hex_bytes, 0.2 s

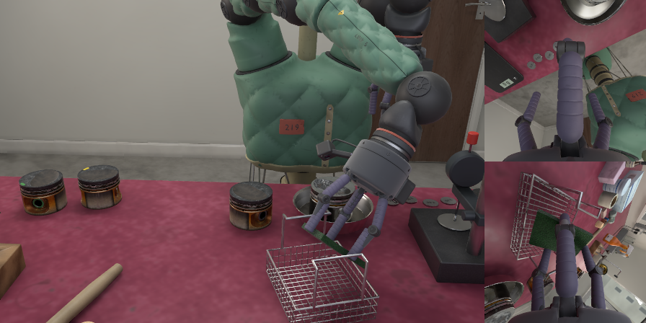R 131 378 575, -55 75 -37, -13 -51 -85, 66. L 295 306 875, 0 100 0, -100 0 5, 102. Camera 475, 0 41 91, 100 0 0

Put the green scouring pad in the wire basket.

8327BC8CB8008008005A6800800800800800800000
